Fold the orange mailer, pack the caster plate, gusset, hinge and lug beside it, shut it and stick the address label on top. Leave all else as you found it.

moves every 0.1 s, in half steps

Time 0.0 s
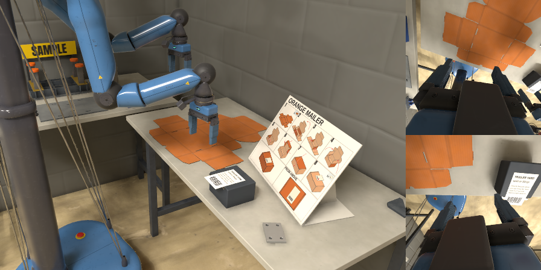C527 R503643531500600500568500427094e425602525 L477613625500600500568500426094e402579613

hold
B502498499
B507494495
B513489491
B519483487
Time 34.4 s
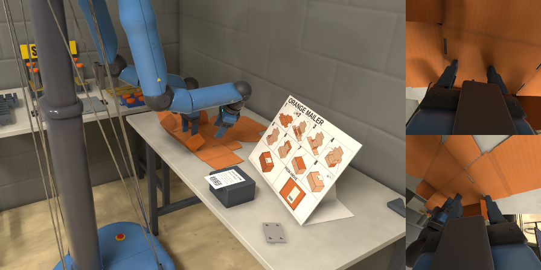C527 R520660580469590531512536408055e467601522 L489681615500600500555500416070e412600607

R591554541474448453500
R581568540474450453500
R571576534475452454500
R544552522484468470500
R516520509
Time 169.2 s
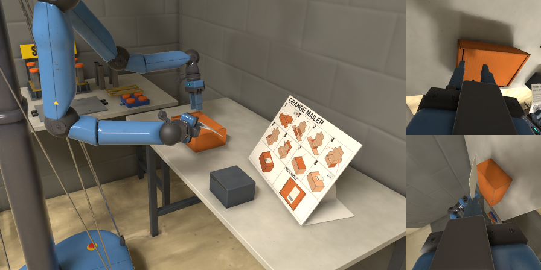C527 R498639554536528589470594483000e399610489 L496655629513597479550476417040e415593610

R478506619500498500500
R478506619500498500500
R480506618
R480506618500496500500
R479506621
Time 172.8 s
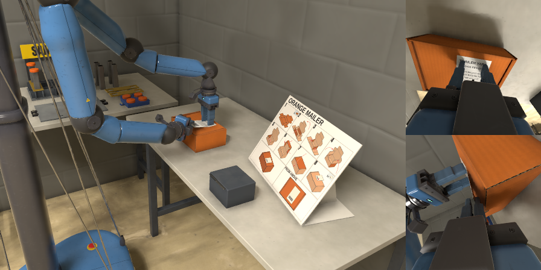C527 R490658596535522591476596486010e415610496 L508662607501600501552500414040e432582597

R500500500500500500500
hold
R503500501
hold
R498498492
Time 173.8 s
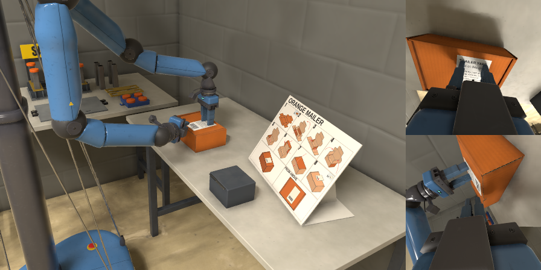C527 R485653582534523591475596485010e405610487 L508662607501600500552500414040e431583597

R484472459497500504500 L477488487
R492486481 L457492476
L457504476
R498498501500500500500 L477516487
L495518498
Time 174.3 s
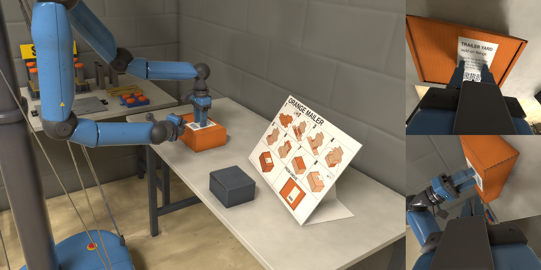C527 R483650578534525591474595484010e399610484 L500662602501600500552500414040e422591595

hold
L497502499
L493492495
L476488486
L456492474
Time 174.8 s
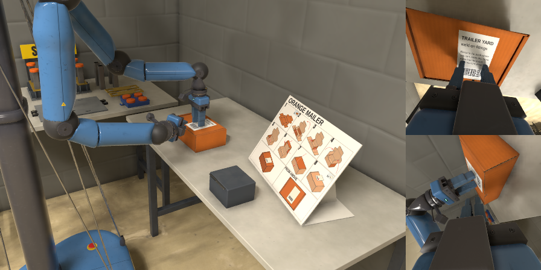C527 R484650578534525591474595484010e399610484 L497661600500600500552500414040e418594594

L454504475
L477516487
R500500500 L496518497
hold
L503502501
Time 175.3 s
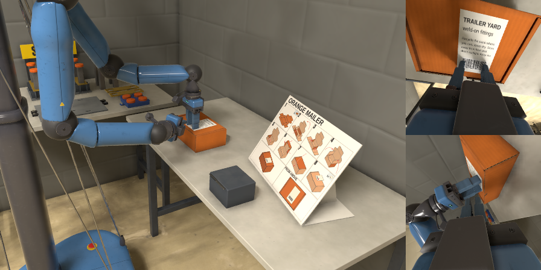C527 R483650578534525591474595484010e399609484 L492662597501600500552500414040e413597592

L501490502
L500486500
L500490500
hold
hold
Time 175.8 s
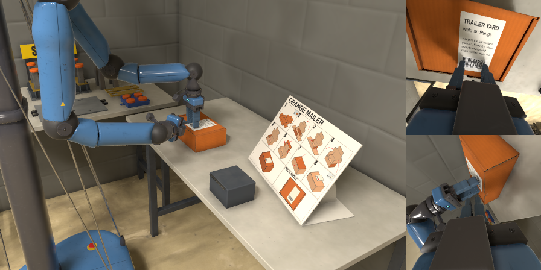C527 R483650578534525591474595484010e400610484 L492660597500600500552500414040e413597592

hold
hold
hold
L502500499
hold
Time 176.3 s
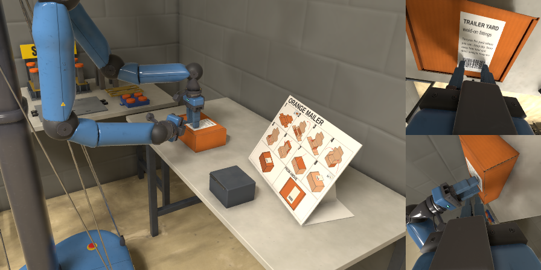C527 R484650578534525591474595484010e399609484 L493660597500600500552500414040e413597592

L500500500
hold
hold
R513486482500500500540 L480490534487500493530
R523474462500500500540 L459480568474500487500
R523470455500500500540 L452478579471500484500
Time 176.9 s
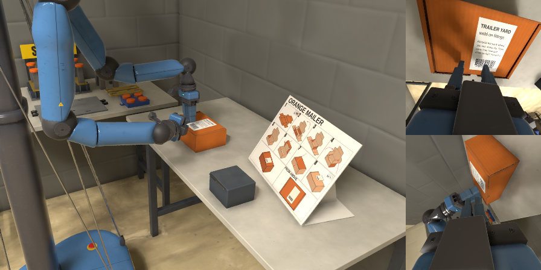C527 R487647572534525591473595484010e398609485 L487658607507599488551486415050e406601596

R524468457500500500540 L452478579473500483500
R526468456500500500540 L452478579473500483500
R527472458500500500540 L457480571473500485500
R518484474 L476488543484500491500
L493496513
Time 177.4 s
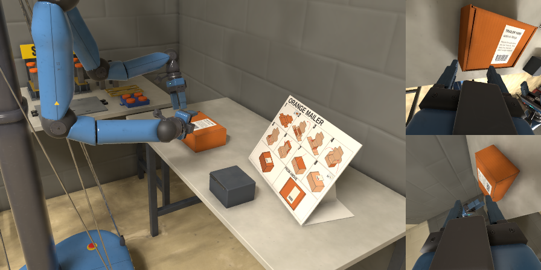C527 R492640563534525591473595484056e398609487 L477653623520593468548462421070e395604605

hold
hold
hold
hold
R500500500
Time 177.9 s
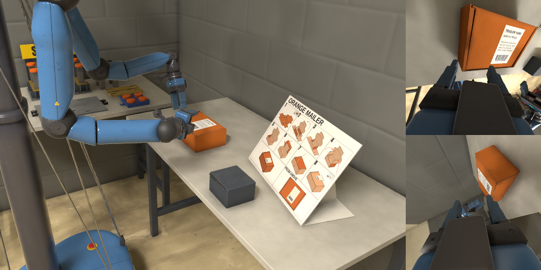C527 R492640563534525591473595484060e398609487 L477653623519593468548463421070e395604605

hold
hold
hold
hold
hold
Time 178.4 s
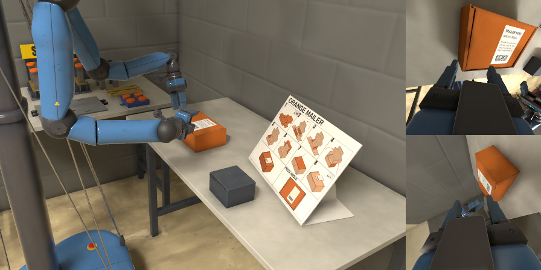C527 R493640563534525591473595484060e398609487 L477653623519593468548463420070e395604605

hold
hold
hold
hold
hold
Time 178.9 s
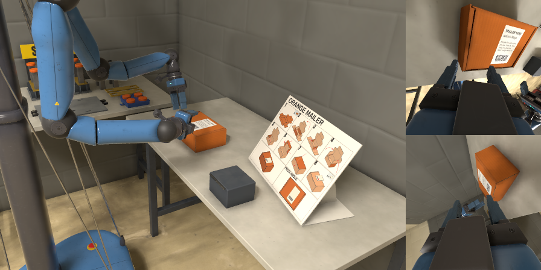C527 R493640563534525591473595484060e398609487 L477653623519593468548463420070e395604605

done
